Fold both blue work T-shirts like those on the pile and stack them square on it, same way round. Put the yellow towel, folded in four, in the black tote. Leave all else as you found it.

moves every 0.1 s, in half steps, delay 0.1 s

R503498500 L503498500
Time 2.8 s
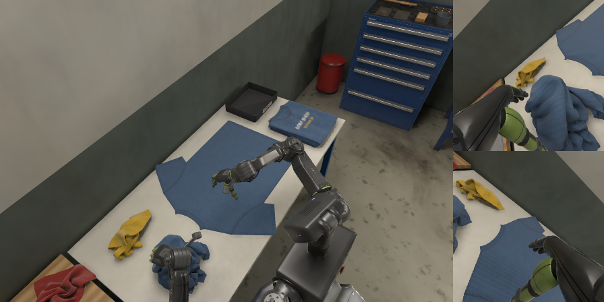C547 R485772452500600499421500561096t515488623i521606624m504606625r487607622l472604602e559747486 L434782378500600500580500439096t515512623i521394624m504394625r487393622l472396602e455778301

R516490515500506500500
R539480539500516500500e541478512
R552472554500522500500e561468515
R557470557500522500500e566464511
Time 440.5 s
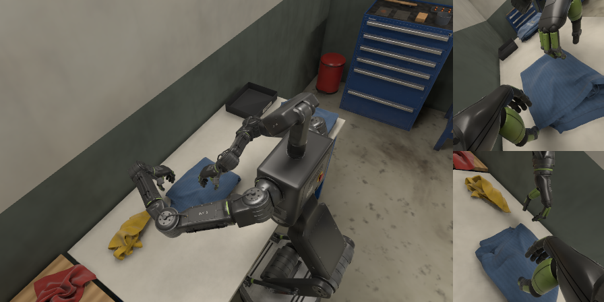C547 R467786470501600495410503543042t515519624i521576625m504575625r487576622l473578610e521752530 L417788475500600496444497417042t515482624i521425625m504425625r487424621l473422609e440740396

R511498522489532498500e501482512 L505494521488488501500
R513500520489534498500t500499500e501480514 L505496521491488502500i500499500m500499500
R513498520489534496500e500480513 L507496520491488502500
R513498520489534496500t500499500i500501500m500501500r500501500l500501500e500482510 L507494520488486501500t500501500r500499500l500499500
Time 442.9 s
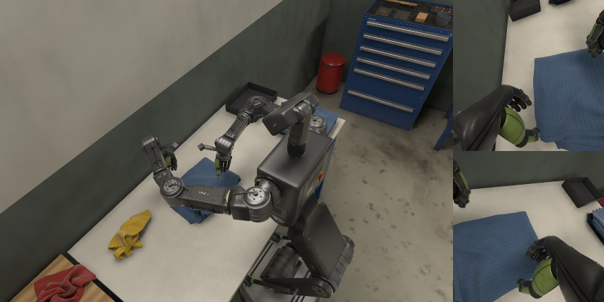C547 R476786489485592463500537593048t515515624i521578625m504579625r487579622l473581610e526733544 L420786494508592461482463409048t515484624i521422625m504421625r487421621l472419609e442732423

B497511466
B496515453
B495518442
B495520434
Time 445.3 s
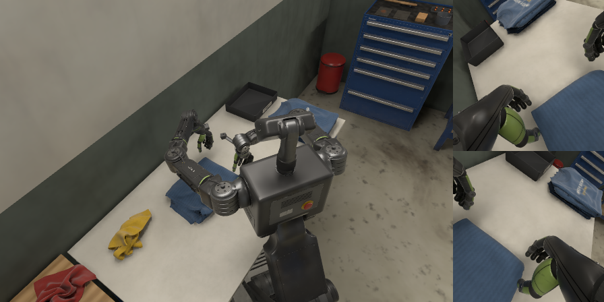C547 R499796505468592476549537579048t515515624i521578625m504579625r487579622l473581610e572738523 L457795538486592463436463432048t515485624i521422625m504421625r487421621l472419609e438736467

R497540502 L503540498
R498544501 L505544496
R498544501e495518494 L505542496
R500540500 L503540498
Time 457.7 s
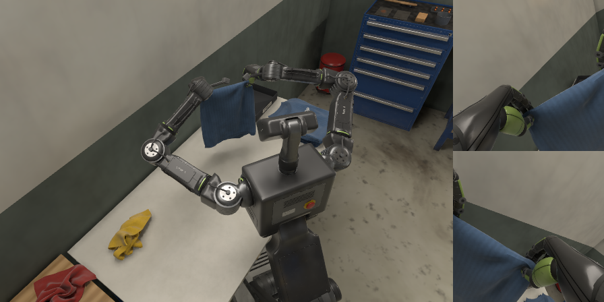C547 R515708557474593527466466588006t517539623i521560625m504561625r487555622l473558610e612688518 L467708539502593537534534412002t514457622i521440625m504440625r487445621l473443609e427704448

B493460516
B492453520
B491448523
B491443525
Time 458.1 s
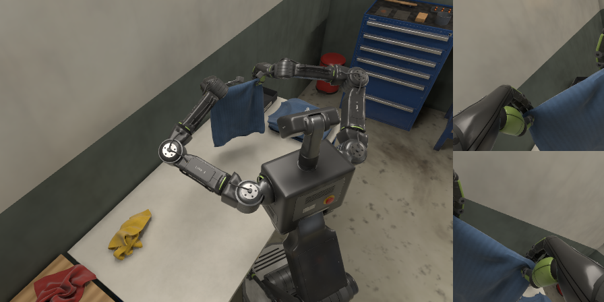C547 R527707560473593525462466586006t517539623i521560625m504561625r487555622l473558610e624689525 L480707539500593537538535414002t514457622i521440625m504440625r487445621l473443609e442704446

B490439526
B489436527
B489436527
B490436527
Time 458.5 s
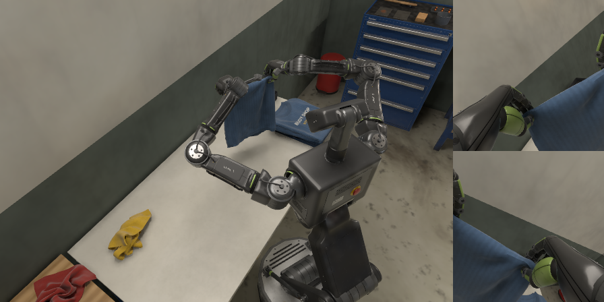C547 R542708564471593523455466582006t517539623i521560625m504561625r487555622l473558610e640688536 L497707539497593537545534417002t514457622i521440625m504440625r487445621l473443609e466704444

B490437527
B490440526
B491443525
B492447523
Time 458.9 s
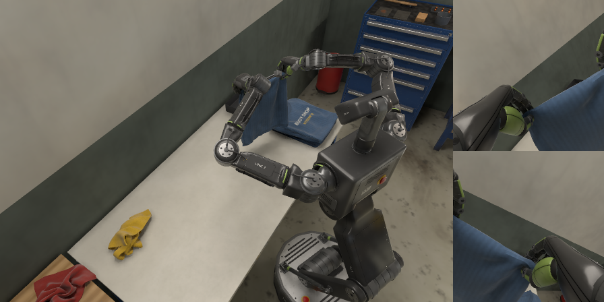C547 R557708570469593520449466579006t517539623i521560625m504561625r487555622l473558610e657688550 L514707542494593537551534421002t514457622i521440625m504440625r487445621l473443609e491704444

B492453520
B493460517
B494467514
B495474511
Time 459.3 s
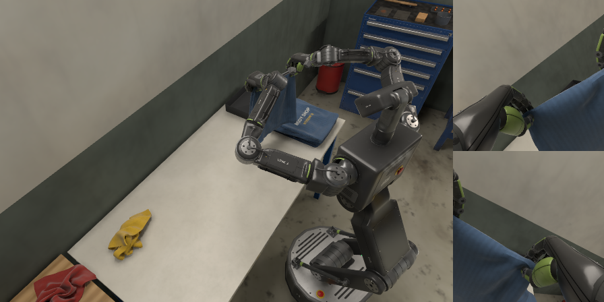C547 R568708575468593518444466575006t517539623i521560625m504561625r487555622l473558610e669688562 L527707545491593536555535424002t514457622i521440625m504440625r487445621l473443609e510704445

B497482508
B499491504
B500496502
B500493503
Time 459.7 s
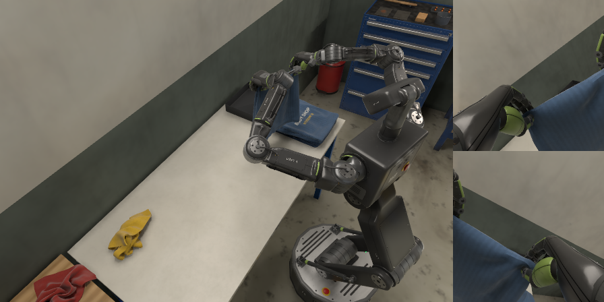C547 R571708577467593518443466574006t517539623i521560625m504561625r487555622l473558610e673688566 L531707545491593536557535425002t514457622i521440625m504440625r487445621l473443609e517704446

B500484506
L508494501500500500500 B500475509
B500468512
B500460515
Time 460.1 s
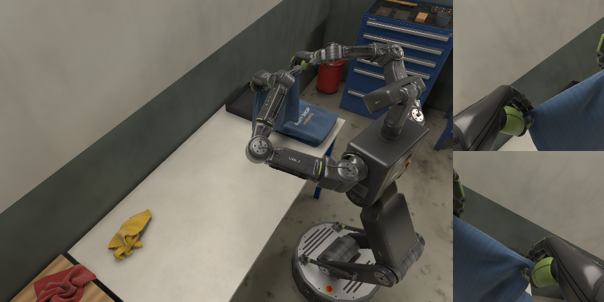C547 R573707579467593518441466573006t518539623i521560625m504561625r487555622l473558610e677688571 L533707547491593536559534427002t514457622i521440625m504440625r487445621l473443609e522704448

B501454518
B501449520
B501445522
L504498499 B501442523
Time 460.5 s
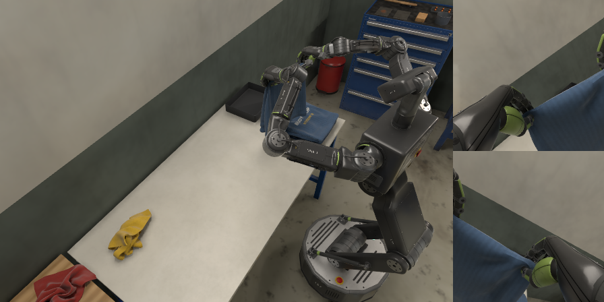C547 R583708589466593515437466570006t518539623i521560625m504561625r487555622l473558610e685688585 L544707555489593535563534430002t514457622i521440625m504440625r487445621l473443609e538704454

B502437524
B502436524
B501436525
B501437525
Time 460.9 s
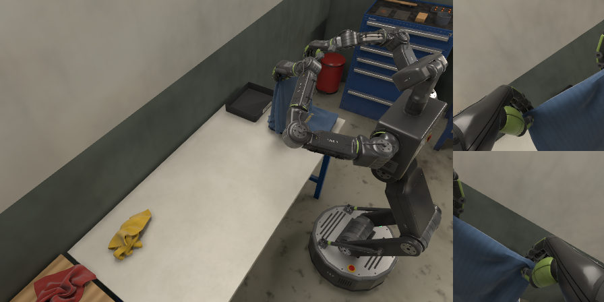C547 R593707602465593513432466565006t518539623i521560625m504561625r487555622l473558610e696688605 L558707565486593534568534435002t514457622i521440625m504440625r487444621l473443609e557704464

B501439524
Rm500496499 B501440523
B501445521
Rt499513495 B501449519
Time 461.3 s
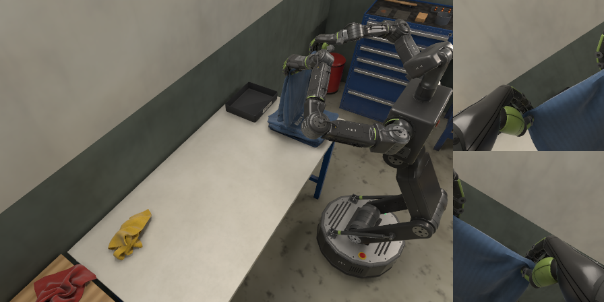C547 R603708616464593510428466560006t518539623i521560625m504560625r487555622l473558610e704688626 L570707576484593533572534440002t514457622i521440625m504440625r487444621l473443609e577704475

Rl500499500 B501455517
Ri499490497 B501461515
B501469513
B500477509
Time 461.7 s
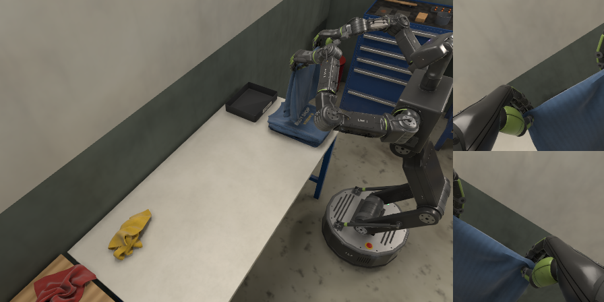C547 R609708626464593508425466556006t518539623i521560625m504560625r487555622l473557610e710688642 L578707585482593532575534443002t514457622i521440625m504440625r487444621l473443609e591704485

Rr500499499 B500484506
B500492503
hold
hold
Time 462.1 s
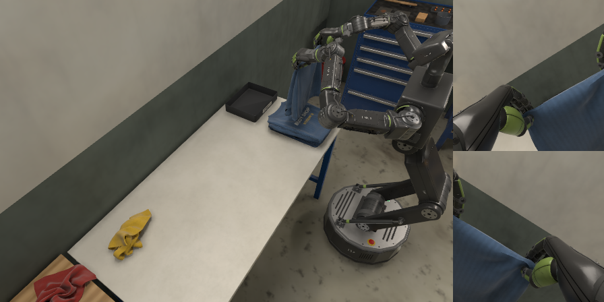C547 R610708629464593508424466555006t518539623i521560626m504560625r487555621l473557610e712688648 L580707588481593532576534445002t514457622i521440625m504440625r487444621l473443609e596704489

L500498497
hold
hold
hold
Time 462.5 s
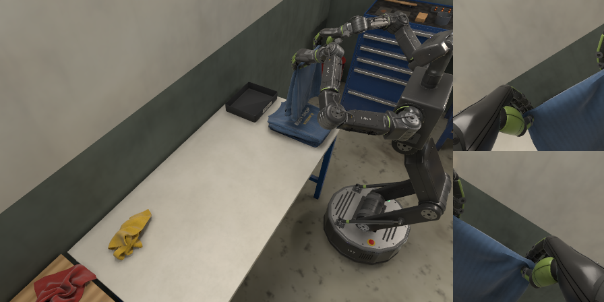C547 R610708629464593508424466555006t518539623i521560626m504560625r487555621l473557610e712688648 L580707587482593532576534445002t514457622i521440625m504440625r487444621l473443609e596704489

hold
hold
hold
hold
hold
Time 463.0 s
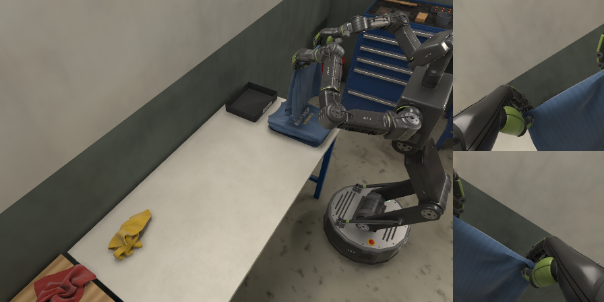C547 R610708629464593508424466555006t518539623i521560626m504560625r487555621l473557610e712688649 L580707587482593532576534445002t514457622i521440625m504440625r487444621l473443609e596704489

hold
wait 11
R489498508 L490498507501498502500
R476496518501498502500 L479496515
R469496523501496502500 L473498520501496502500
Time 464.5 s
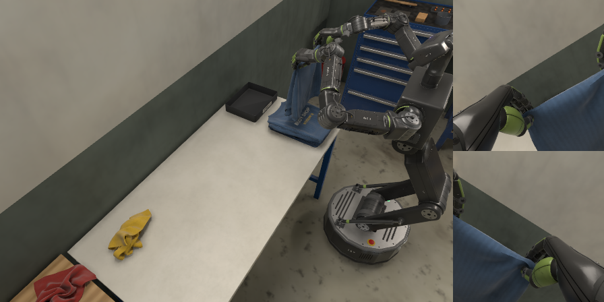C547 R609707629464593508424465555006t518539623i521560626m504560625r487555621l473557610e711689648 L579707588481593532576535445002t514457622i521440625m504440625r487444621l473443609e596704489

R469496523 L473498520501496502500
R469496523501498502500 L477496519501496502500
R471496521502496503500 L476496518
R473494520 L476496518502496503500
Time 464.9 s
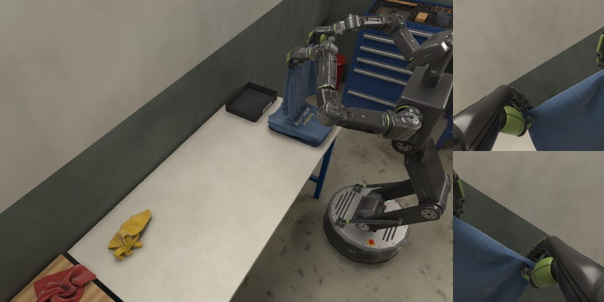C547 R602707635463593508423465553006t518539623i521560626m504560625r487555621l473557610e707690648 L573707593480592532577535447002t514457622i521440625m504440625r487444621l473443609e596704494

R473496520501498504500 L476496518
R473498520e482502493 L476496518502498503500
R473500520 L473500517
R473498517501500502500 L473500517
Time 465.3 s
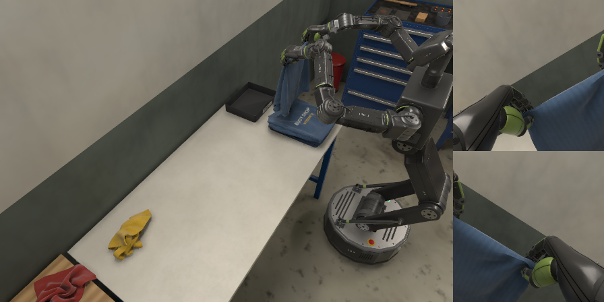C547 R595707639461592508423463552006t518539623i521560626m504560625r487555621l473557610e704692647 L567707597478592533578537449002t514457622i521440625m504440625r487444621l473443609e596704498

R473498517502500503500 L473500517501498502500
R474498519 L473498517502500503500
R473500517 L473500517502500503500
R473498517501500502500 L474500519e505494521
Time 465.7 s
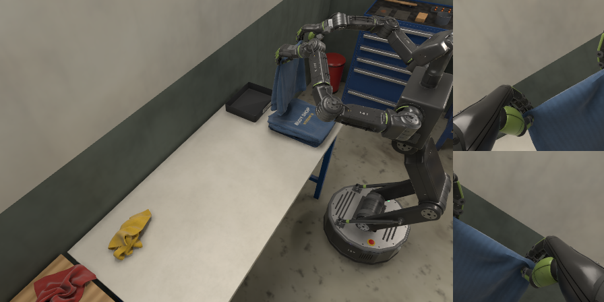C547 R588708644460591508423462551006t518539623i521560626m504560625r487555621l473557610e699693645 L560707601476591533577538450002t514457622i521440625m504440625r487444621l473443609e597705502

R473498517502500503500 L473500517e505498521
R476500518 L475496516502498503500e505502524
R475500516 L476498518
R473498517502500503500 L473500517
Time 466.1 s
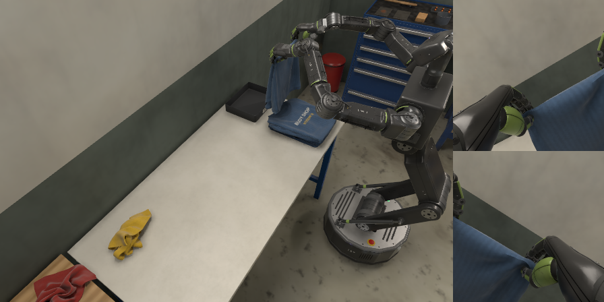C547 R582708648459591509424460551006t518539623i521560626m504560625r487555621l473557610e694694643 L554708605475591534577540450002t514457622i521440625m504440625r487444621l473443609e598705506

R473498517 L473500517501500502500
R474500519 L473500517502500503500
R477502517500502503500 L476502515
R486512508 L487512510
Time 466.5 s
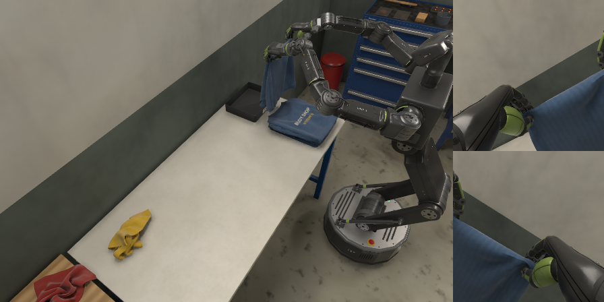C547 R576709652458590510424459551006t518539623i521560626m504560625r487555621l473557610e689696639 L547708610474590535577541451002t514457622i521440625m504440625r487444621l473443609e599705512

R497524502501500502500 L497524502
R502530499e499512506 L500530500501500502500
R503530500e499512506 L502532499
R501532502e498514504 L502530499
